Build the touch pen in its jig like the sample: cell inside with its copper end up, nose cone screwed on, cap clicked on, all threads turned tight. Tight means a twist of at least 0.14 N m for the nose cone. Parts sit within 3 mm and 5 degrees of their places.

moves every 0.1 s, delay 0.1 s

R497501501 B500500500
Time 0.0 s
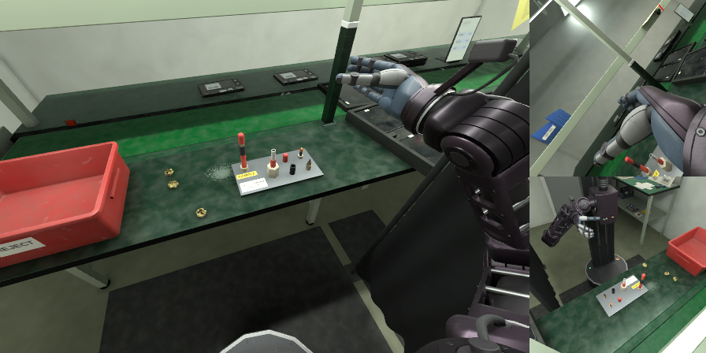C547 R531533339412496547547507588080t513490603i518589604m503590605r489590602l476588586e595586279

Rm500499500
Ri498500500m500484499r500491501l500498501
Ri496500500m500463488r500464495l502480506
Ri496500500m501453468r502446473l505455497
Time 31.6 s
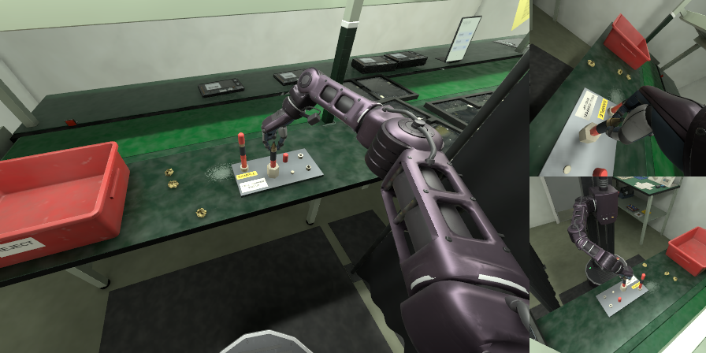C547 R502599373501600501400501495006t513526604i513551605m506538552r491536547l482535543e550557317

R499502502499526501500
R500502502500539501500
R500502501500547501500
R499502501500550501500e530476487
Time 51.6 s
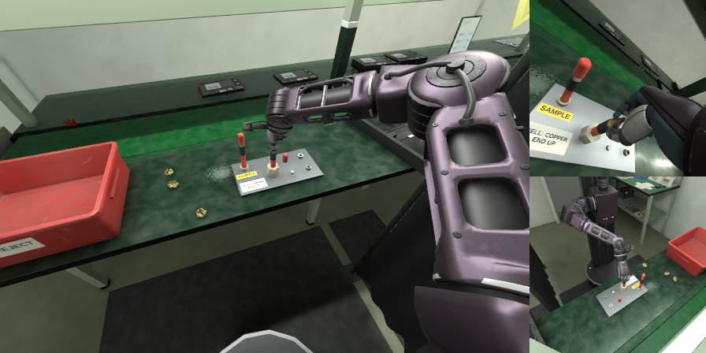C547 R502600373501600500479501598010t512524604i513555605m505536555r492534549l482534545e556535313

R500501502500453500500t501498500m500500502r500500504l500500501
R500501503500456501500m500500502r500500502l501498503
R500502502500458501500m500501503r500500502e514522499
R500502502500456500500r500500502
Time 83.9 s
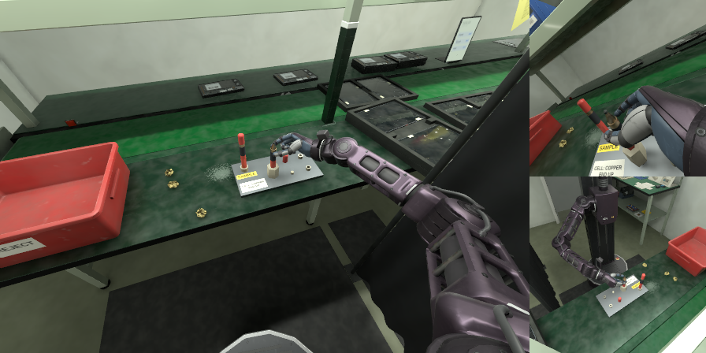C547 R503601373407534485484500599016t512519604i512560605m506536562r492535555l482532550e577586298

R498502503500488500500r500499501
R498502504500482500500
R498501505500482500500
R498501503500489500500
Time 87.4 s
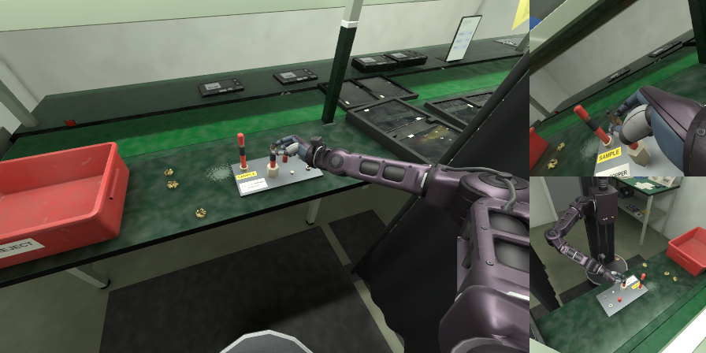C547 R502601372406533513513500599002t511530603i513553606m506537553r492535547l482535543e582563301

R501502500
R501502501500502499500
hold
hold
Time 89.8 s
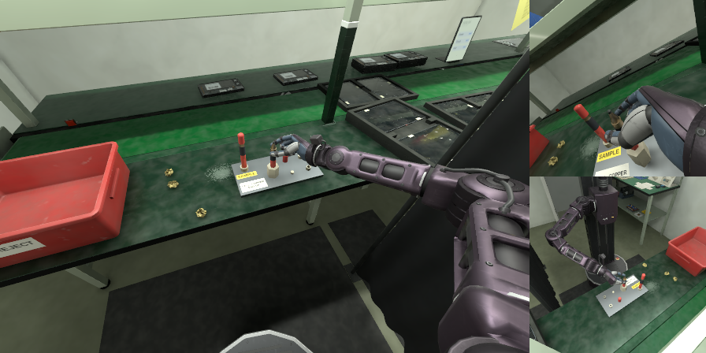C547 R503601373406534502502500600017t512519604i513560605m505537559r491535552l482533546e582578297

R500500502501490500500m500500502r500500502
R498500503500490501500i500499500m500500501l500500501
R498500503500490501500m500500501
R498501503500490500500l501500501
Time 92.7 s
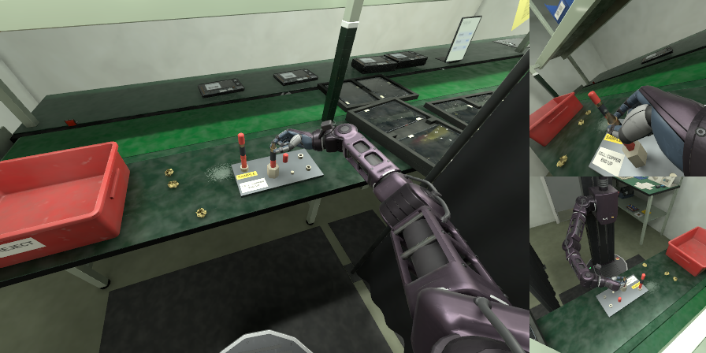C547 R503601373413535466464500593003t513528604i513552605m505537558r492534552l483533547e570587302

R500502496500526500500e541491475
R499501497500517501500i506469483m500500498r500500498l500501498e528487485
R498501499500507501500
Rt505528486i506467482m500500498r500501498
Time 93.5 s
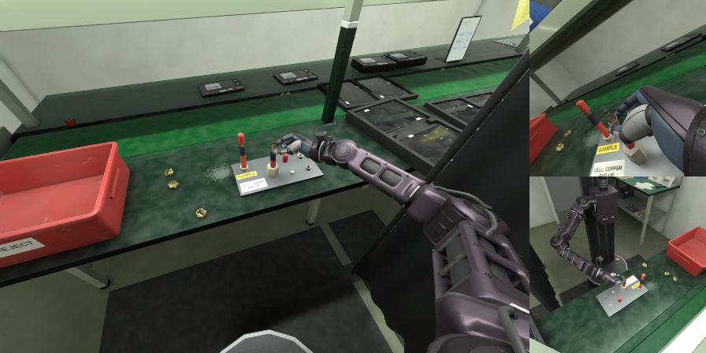C547 R503601372406535495494500600002t511530603i513553605m505537554r492535548l482534544e581583297

R495502499500512499500
R486499494500507502500e507450511
R486500494500504503500e499446514
R498502500500509500500e495446512
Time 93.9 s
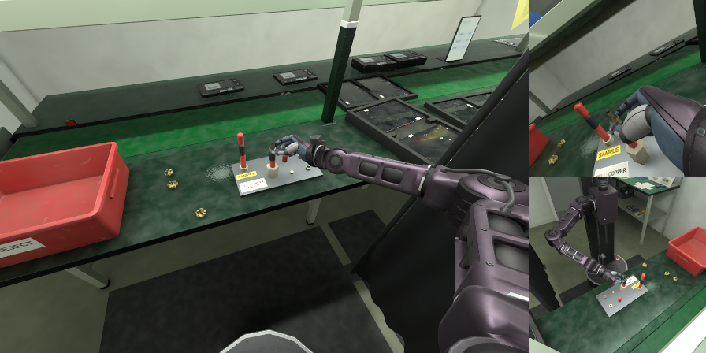C547 R500601371406533505506500600000t512536602i514550604m505538553r492536547l482535543e581566301

R507501502500511498500t506521489i506472483
R510501501500510498500t504521489i505474485
R509502501500507499500
hold
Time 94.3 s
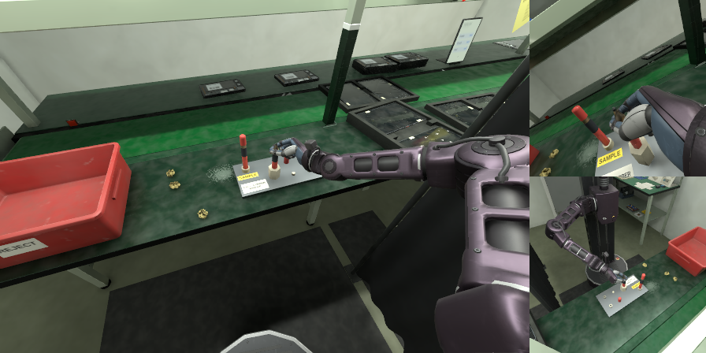C547 R502602372408534516517500598000t514536602i514547603m505538553r492536547l482535543e579555305

hold
R508501501500502500500t503524486
hold
hold
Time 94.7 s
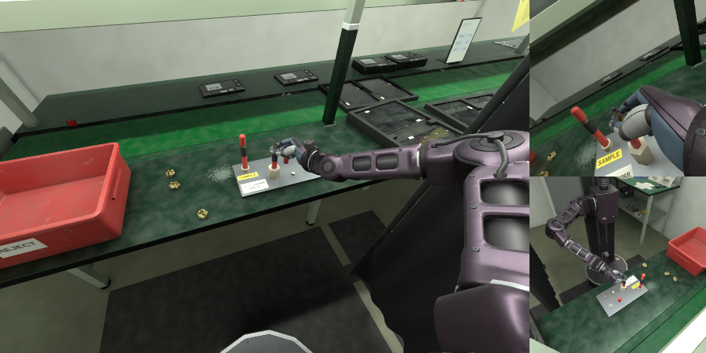C547 R501602372408534517519500598000t514536602i514547604m505538553r492536547l482535543e579555305

Rt502520489i503478488
Rt501508497i501491497
Rt500499500i500501500
R509501501t500497500i499502500
Rt500496499i500503499
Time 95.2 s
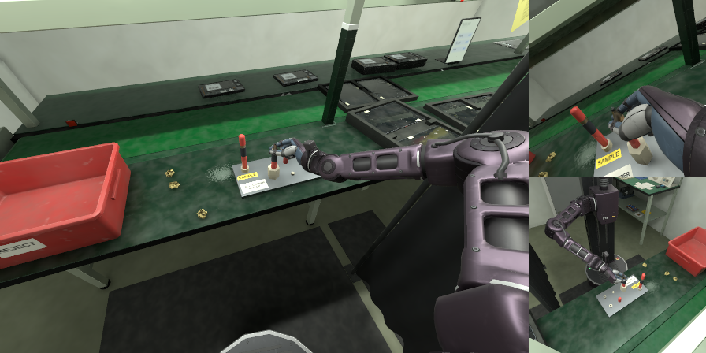C547 R502602372408534518519500598001t515532603i514553605m505538553r492536547l482535543e579555305

Rt499490500i499506499m500499504r500498502l500500502
Rt498488500i499507499m500500505r500498505l500499503
Rt498488501i498507500m500500505r500499504l501497504
Rt499494502i499502501m500500505r500500503l501498504
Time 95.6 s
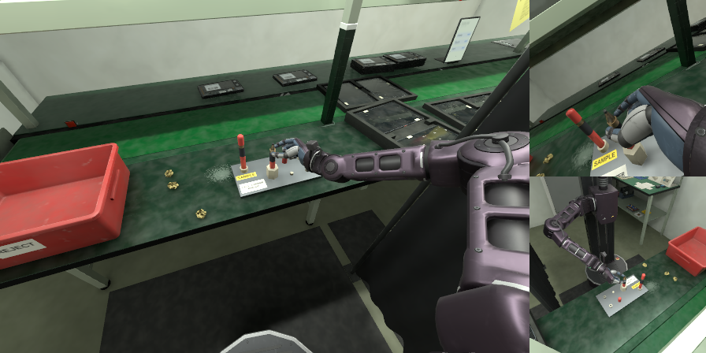C547 R503602372408534518520500598017t513520603i513561605m505537558r492534551l482534546e579555304

R497501501500497500500t500499501m500499504r500500502l500500503
R498501502500493500500m500499503l500500502
R498501502500491500500i500498500r500500502
R500503504500492499500t500501500i500499500l500500501e510518491
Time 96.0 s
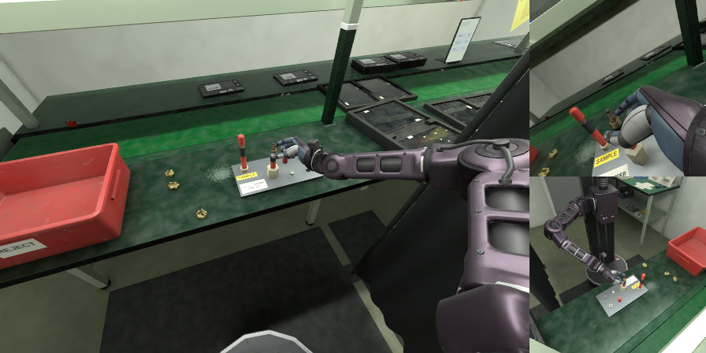C547 R503602372407534511512500599017t513519604i513560605m505536562r492534553l482533549e581560303

R501503504500492499500r500500502l500500501e501494499
R500501503500491500500e493477507
R498500500500489500500
R499502501499489500500r500500501
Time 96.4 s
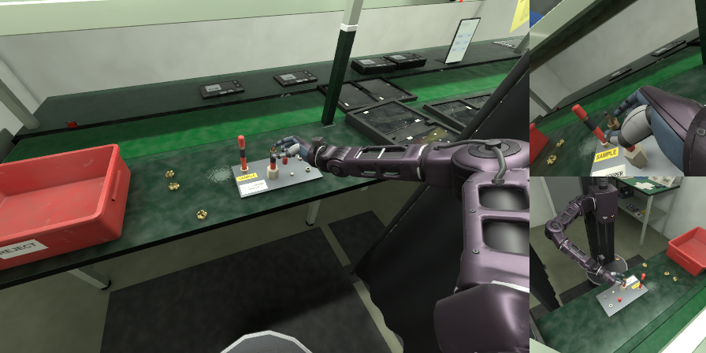C547 R503602373406534500499499600016t513519604i513560605m505536562r492534555l482533550e577555306

R499501504500484500500e484487510
R497501507500474500500e472499516
R497503506499468499500e466513519
R497503504498471499500
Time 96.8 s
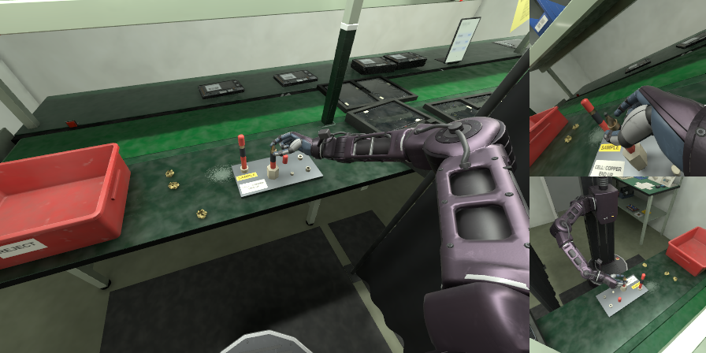C547 R503602374411535470468499595016t513519604i513560605m505536562r492534555l482533550e565555313

R499503503499480499500e476525508
R499501502
R500502502500498500500
hold
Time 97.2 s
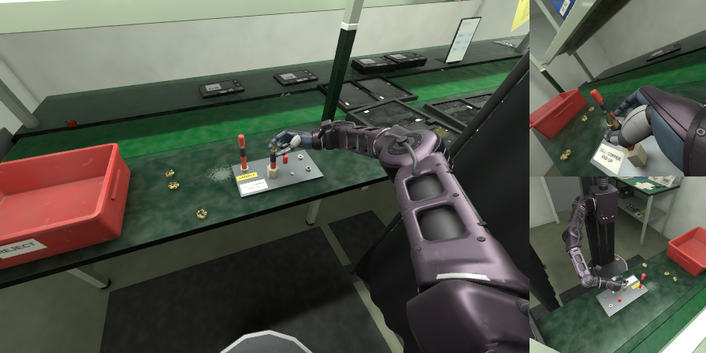C547 R503602373418535454451500587016t513519604i513560605m505536562r492534555l482533550e557562315

hold
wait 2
R500501501t500503500i500497500
R500500501500500501500t500511498i501488498m500500499r500500498l500500499
Rt500504500i500495500m500500501r499500500l501500500
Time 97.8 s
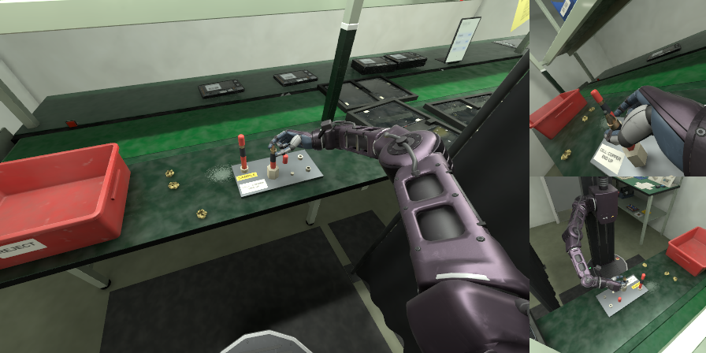C547 R503602373418534454451500587011t513522604i513556605m505536562r492534555l482533550e557562315

Rt500503500i500496500
Rt500503499i500496499r500500501
Rt502517494i503482493m500500498r500500498l500500499
Rt503529487i505472485l500500498
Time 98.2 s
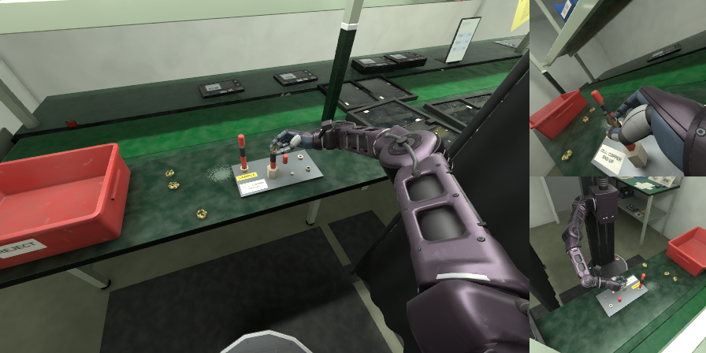C547 R503602373418534454451500587005t513526603i513552605m505536562r492534555l482533550e557563315

R499502501500502500500t504531485i506470483m500500497
R500502499500511500500i505471484m500500497r500500498l501500498e533489488
R501501497500521500500r500500498l501500498
R501501495500526500500m500500497r500500498
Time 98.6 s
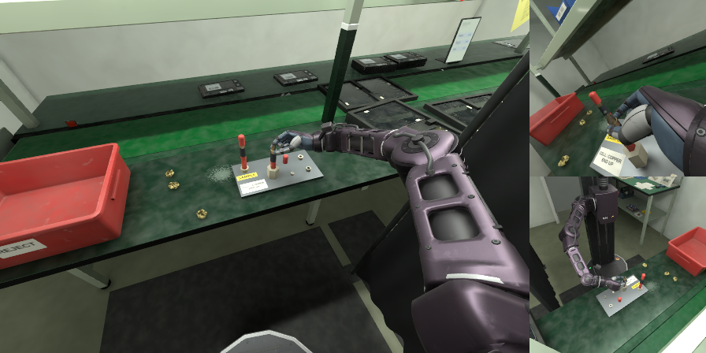C547 R503602373412534467465500594003t513528603i514551604m505536558r491533552l483533547e567560311

R500501495500525500500t504528486r500500498l500500498
R500501497500516499500
Rt505526487i506468482m500500497r500500498l500500498
R498502500
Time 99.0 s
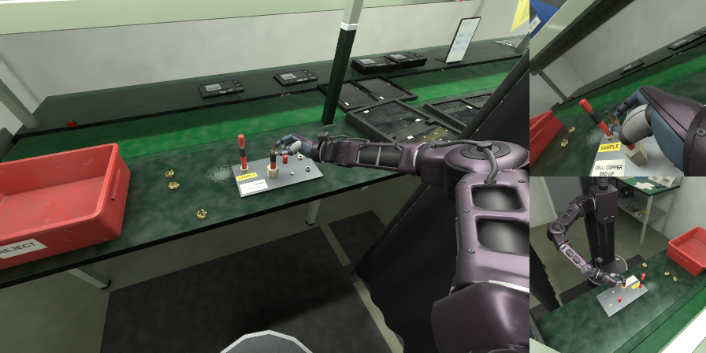C547 R504602372407534488487500599002t512530602i513553605m505536555r492533550l482533545e577560305

hold
R499502500t505525488m500501499r500501498l500501499
hold
R498502500500504500500
R497502499500509500500
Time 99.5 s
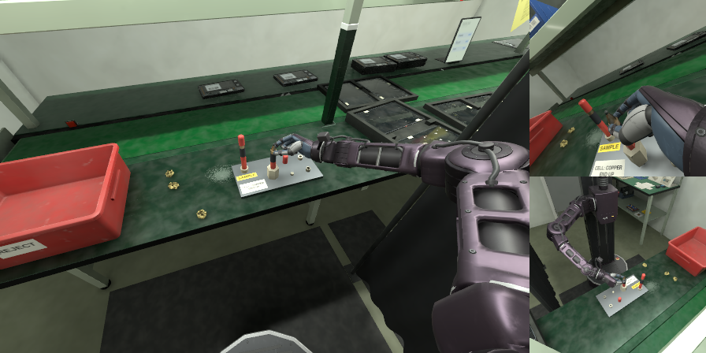C547 R504602372407534488488500599002t512530602i513553605m506537554r492534548l482534544e578560305

R497502498500513501500
R497502498500514500500
R498502498499511500500
hold
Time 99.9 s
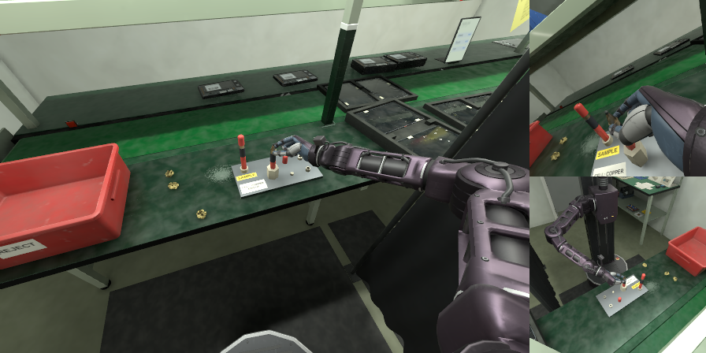C547 R503602372406534505505500600002t511531602i513554605m506537554r492534548l482534543e583571299

Rt507523489i506468482m500501499r500501500l500501499
hold
hold
R495503499500505500500i506467481r500501499
R494503499500511500500
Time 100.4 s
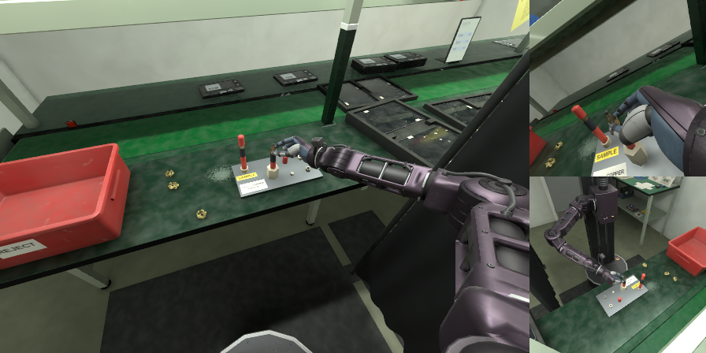C547 R503602372406534507508500600002t511531602i513554605m506538553r492535548l482535543e584575297

R495503499500514500500
R496502499500514500500t507522491i506467482
R496502500500509501500
hold
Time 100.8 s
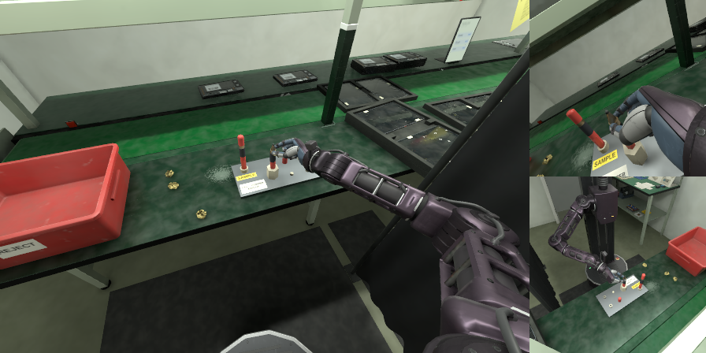C547 R503602372409535523525500597002t511532602i513554606m506538553r492536547l482535542e582589292

R496503501t508522490i506467481
R495503501500501500500i507467481
hold
hold
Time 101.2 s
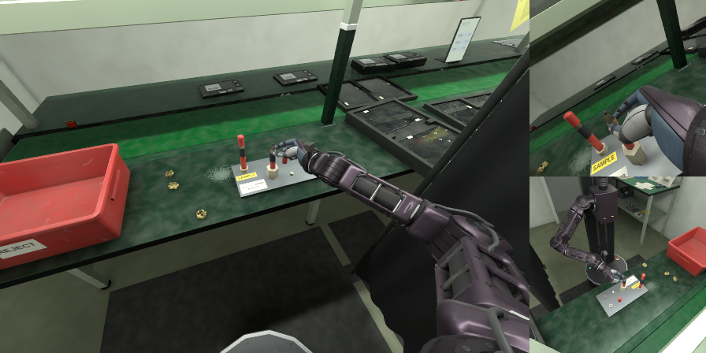C547 R503602372410535525527500596002t512531602i513553605m506538553r492536547l482535542e582590291

hold
Rt504512495i503482493
Rt500501500i501500500
Rt500498500i500502500
Rt500496500i500504500
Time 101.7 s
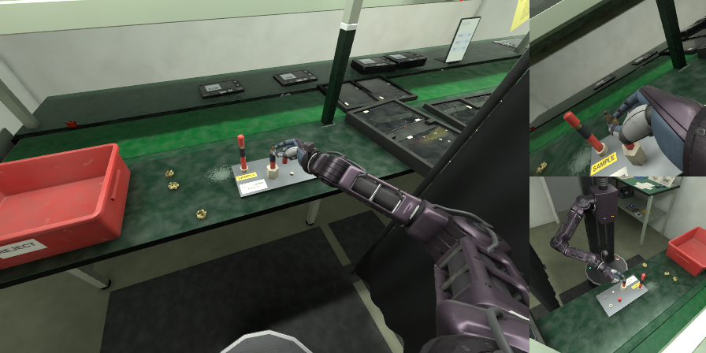C547 R503602372410535525527500596004t511530603i513556606m506538553r492536547l482535542e582590291

Rt501495500
hold
Rt500497501m500500501r500500501l500500501
Rt500496501m500499504r500498502l501498502
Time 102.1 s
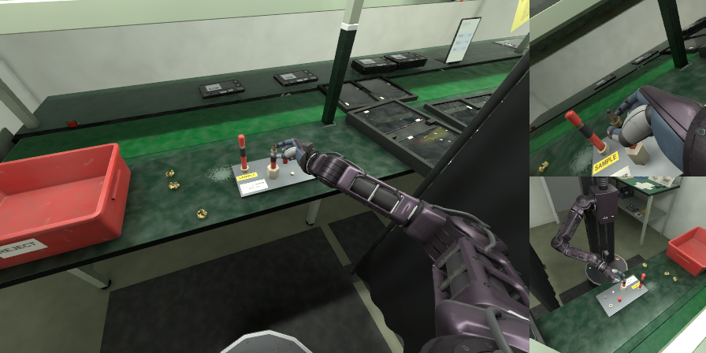C547 R502602372410534525527500596010t512525603i513558605m506538553r492536547l482535543e581591292

Rt501496501m500500505r500499505l501498504
Rt501497501i500501500m500500505r500499503l500499503
Rt501498501r500500502l500500505
Rr500500502l500500503
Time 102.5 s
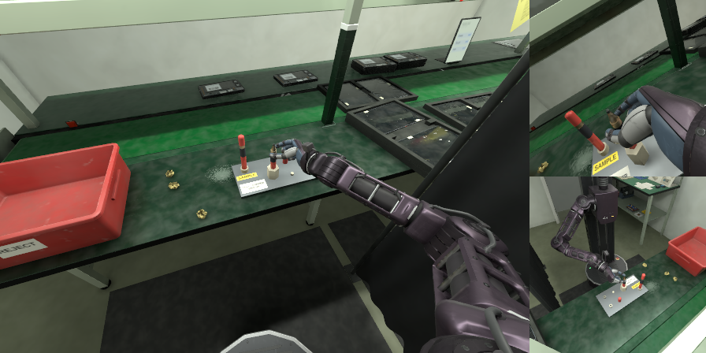C547 R503602372410534525527500596015t512521604i513559605m506538558r492534551l482533548e581591292

Rm500500502l501500503
R500501501500500499500t500497500i500502500l500500501
R506499499498500494500r500500502l500500501
R513497498496500487500i500502500m500500502
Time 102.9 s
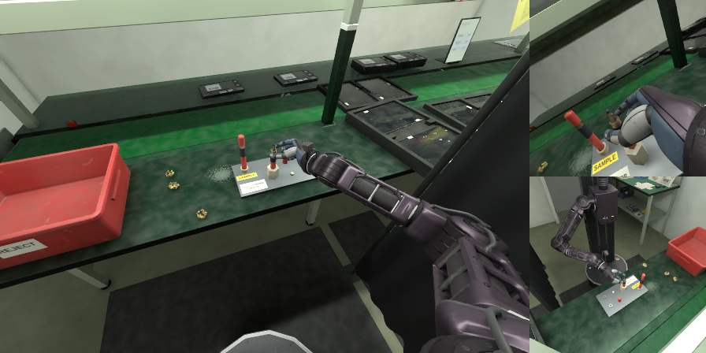C547 R504602372411537525527500596017t512519604i513560605m506538560r492534553l482533549e582589292

R519497504493502477500
R522500512490505470500m500499502r500500502
R521507521488508467500
R519515527487511468500e482478524
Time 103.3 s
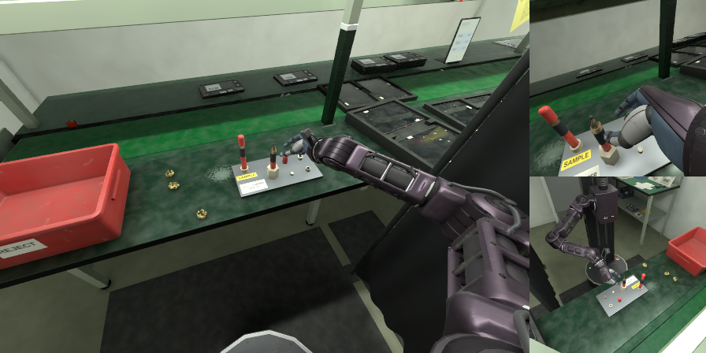C547 R513603376433570523533501594018t512518604i513561605m506537562r492534555l482533550e583577298

R515521527489514474500e477487523
R511524525491514481500
R504525519495511488500
R498523514497507493500
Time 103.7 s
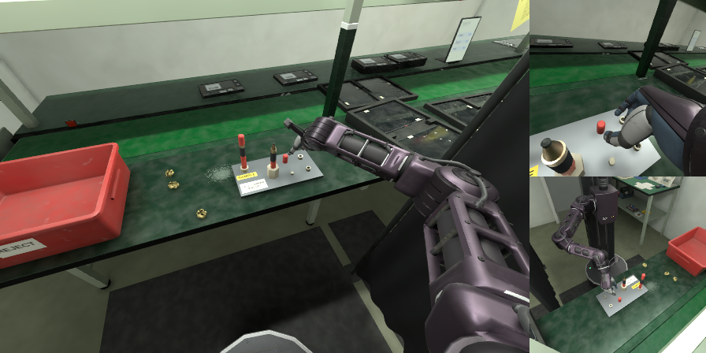C547 R519613386461589523550500586018t512518604i513561605m506537562r492534556l482533550e571574307

R495517509
R495512505
R497507503500500499500
hold
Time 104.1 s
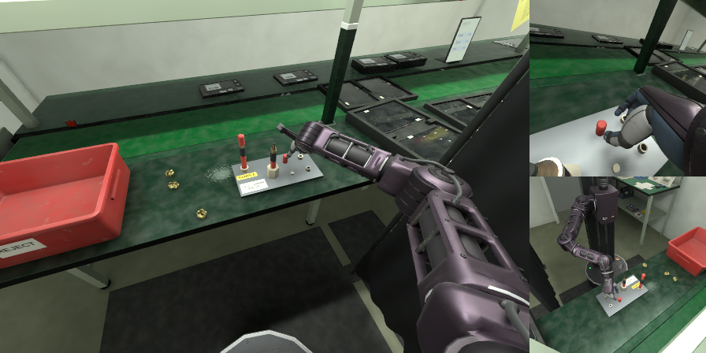C547 R518617387463590522552500586018t512518604i513561605m506537562r492534556l482533550e567576308

hold
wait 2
R495507503500501500500
R492512504
R491515505
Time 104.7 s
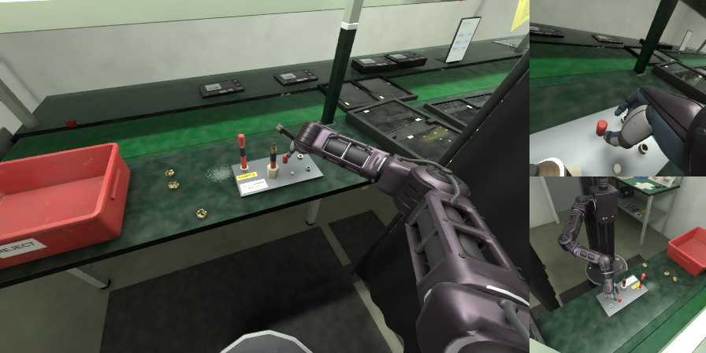C547 R516619388463590523552500585018t512518604i513561605m506537562r492534556l482533550e565577309

R492513505
R494512505
R495510504
hold
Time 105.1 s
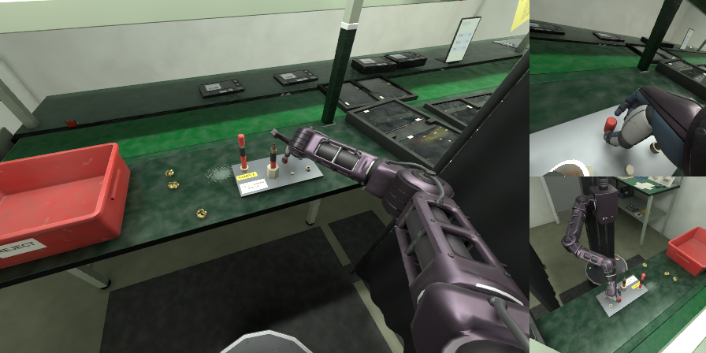C547 R514622389463590523552500585018t512518604i513561605m506537562r492534556l482533550e562579310

hold
hold
Rt500505500i500495500
hold
Ri500495500
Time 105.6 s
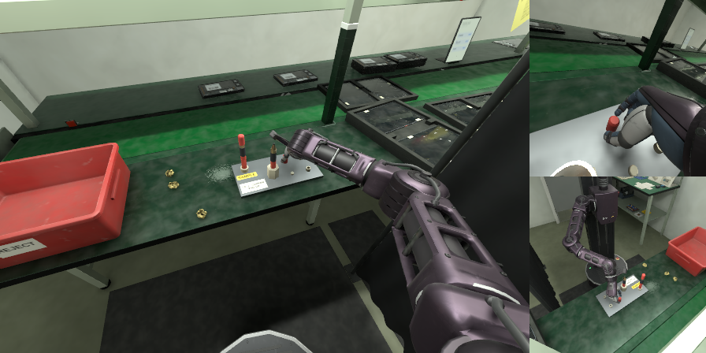C547 R514623390463590523552500585013t513521604i513558605m506537562r492534556l482533550e562579310

Rt500504500i500495500
Rt500504500i500495500
R499502501i500495500
Rt500504500i500495500
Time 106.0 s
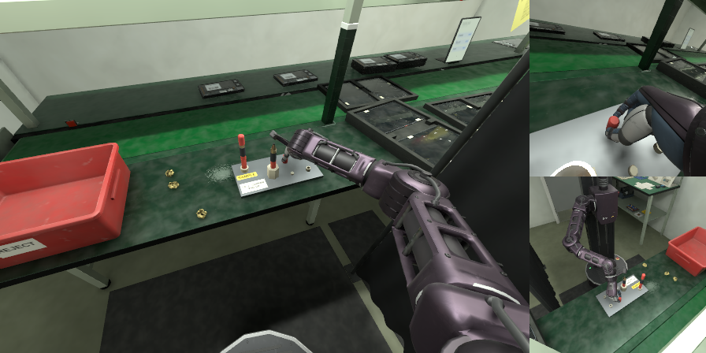C547 R514623390463590523552500585008t513524604i513554606m506537562r492534556l482533550e562579310

Rt500503499i500496499r500500499
Rt500507498i501493497m500500497r500500497l500500498
Ri501493497l501500498
Rt501509498i502491498
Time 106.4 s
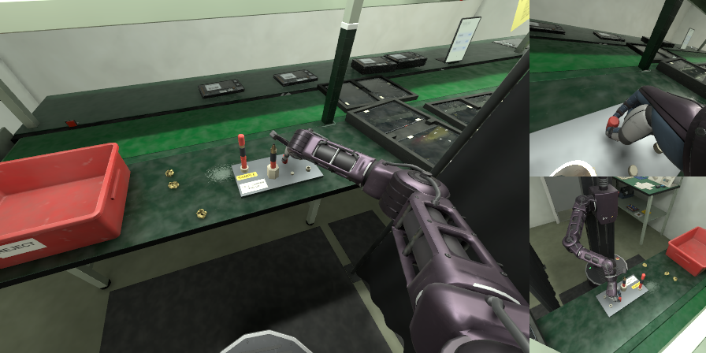C547 R514623389463590523552500585006t512525604i513552605m506537560r492534553l482533548e562579310

Ri501492498m500500497r500500498l501500498
Rr500500498
Rm500500497r500500498l500500498
Rm500500497r500500498l500500498
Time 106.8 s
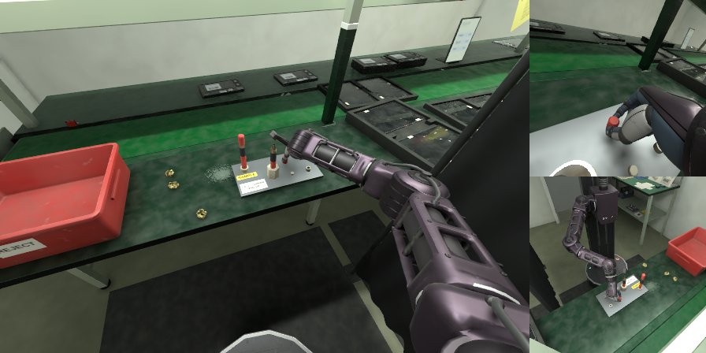C547 R514623389463590523552500585006t513525604i513552605m506537557r492534551l482533546e562579310

R499501501
R499495501
R499488501m500501499r499501498l500501499
R498482501
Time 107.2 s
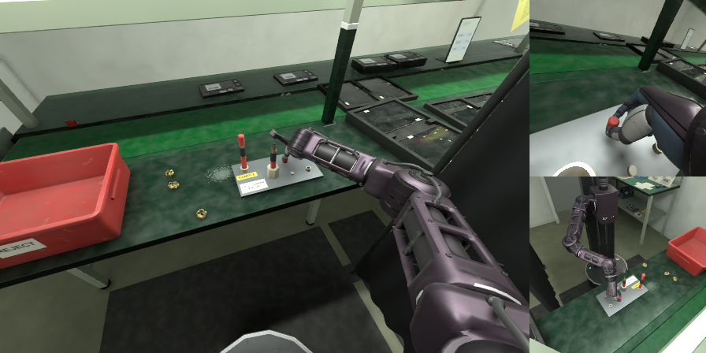C547 R514621389463590523553500585006t513525604i513552605m506537555r492534550l482533545e562578310

R497477499500499500500e511484500
R497466498500498500500
R495456496500497500500
R493451492499497500500
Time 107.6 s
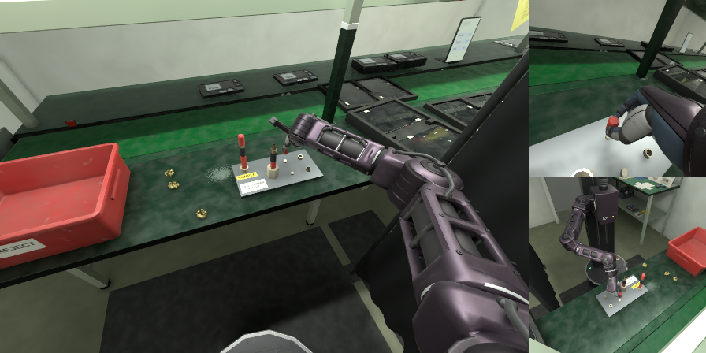C547 R513607388462590522551500586007t513525604i513552605m506538554r491535548l482534544e565571311

R489451488499496500500e512471499
R486456484500496500500e512465499
R485464480500497500500e513463497
R484477478499497500500e511470497
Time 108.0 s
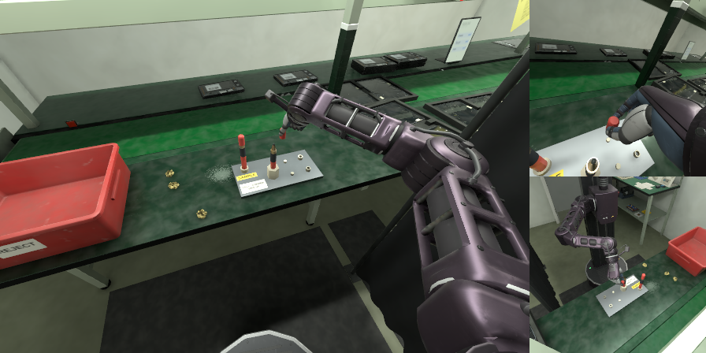C547 R509588381461590521546499589007t513525604i513552605m506538554r491535548l482534544e567559312

R483488478
R485500482499498500500
R489508487
R493510494500499500500
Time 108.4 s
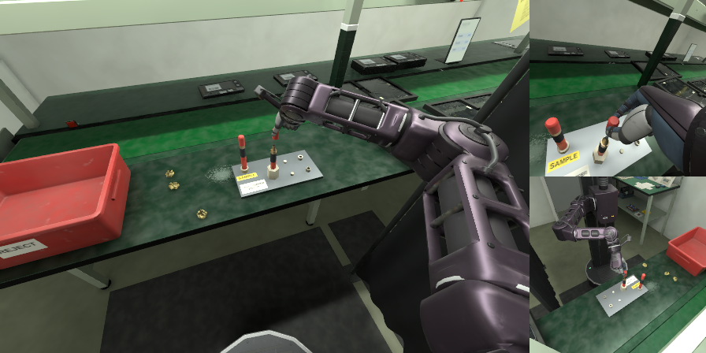C547 R503587373461590519544500590007t513525604i513552605m506538554r491535548l482534544e567556311

R497509498
R498506501
hold
hold
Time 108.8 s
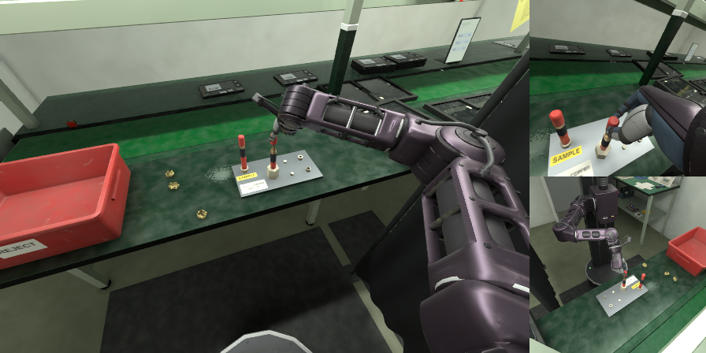C547 R503589373461590519544500590007t513525604i513552605m506538554r491535548l482534544e567557311

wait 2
R499504501
R500507501499500500500
R500510501e508499497
R499510502e507497497
